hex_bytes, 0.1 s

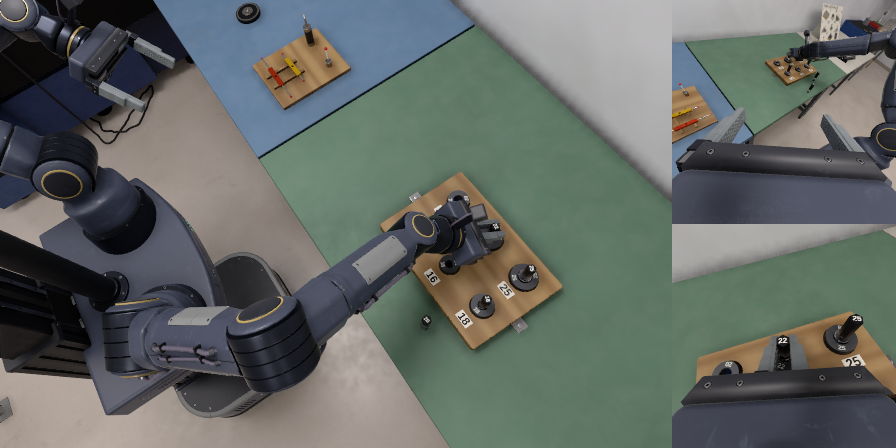R 196 855 318, 76 60 25, 32 0 -95, 15. L -414 615 541, 82 49 -30, -22 -22 -95, 110. Base. Camera 925, -12 92 37, 99 13 0

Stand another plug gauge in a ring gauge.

800800800800800800FFD800800800800800800000800800800
